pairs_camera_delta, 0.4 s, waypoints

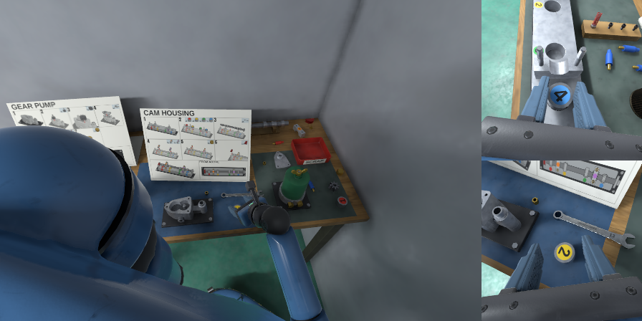R -4 157 756, -42 0 91, 80 -47 38, 56. L -612 195 716, -74 37 56, 9 -77 63, 36. Base. Camera 768, 0 -63 -78

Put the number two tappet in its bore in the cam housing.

R: position x=-7 y=+15 z=+30 rotation rx=-0.1 ry=+0.4 rz=+0.5 grip=-3 | L: position x=+0 y=+0 z=+0 grip=-36 | base forward=+0 left=+0 turn_left=+0.0
